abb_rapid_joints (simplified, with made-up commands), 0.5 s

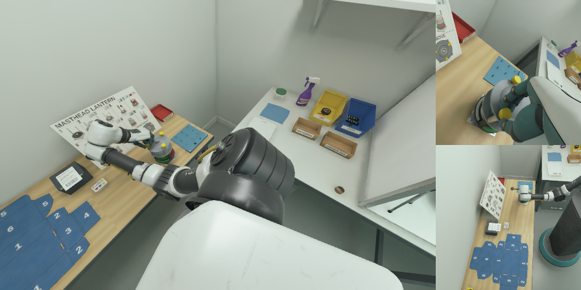R joints 34 0 68 -38 -109 95, 504 -338 971, 0 0 -100, -26 -96 0, 12, tips 13 33 124, 24 60 125, 8 61 124, -10 43 56, -22 42 51. Torso joints 460. Base. Head -69 54. Camera 18 -71 1553, 21 -55 -81, -93 -37 0
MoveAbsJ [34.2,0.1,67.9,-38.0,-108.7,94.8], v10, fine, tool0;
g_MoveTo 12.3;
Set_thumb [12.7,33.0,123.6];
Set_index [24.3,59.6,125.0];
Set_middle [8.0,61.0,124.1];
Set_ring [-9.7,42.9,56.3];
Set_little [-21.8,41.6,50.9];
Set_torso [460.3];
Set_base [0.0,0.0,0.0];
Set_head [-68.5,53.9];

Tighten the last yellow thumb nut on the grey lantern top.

MoveAbsJ [30.5,0.2,74.4,-38.2,-104.0,83.7], v60, fine, tool0;
g_MoveTo 16.9;
Set_thumb [12.3,29.9,123.8];
Set_index [24.3,62.7,125.3];
Set_middle [7.5,63.9,124.3];
Set_ring [-9.3,42.7,55.9];
Set_little [-21.2,40.8,51.2];
Set_head [-68.5,53.8];
